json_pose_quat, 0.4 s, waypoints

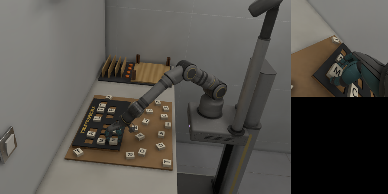R 575 291 53, 0 0 -100, 100 1 0, 34, tips 13 15 105, 17 61 105, 4 62 105. Base. Camera 394 1312 939, 3 -86 -52, -100 -7 6
{"arm": {"position": [0.575, 0.291, 0.053], "rotation": [0.003, -0.704, -0.710, 0.000], "gripper": 0.034, "thumb": [0.013, 0.015, 0.105], "index": [0.017, 0.061, 0.105], "middle": [0.004, 0.062, 0.105]}, "base": [0.000, 0.000, 0.000]}

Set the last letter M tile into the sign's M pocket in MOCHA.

{"arm": {"position": [0.574, 0.291, 0.051], "gripper": 0.020, "thumb": [0.016, 0.045, 0.095], "index": [0.017, 0.041, 0.099], "middle": [0.004, 0.051, 0.102]}}
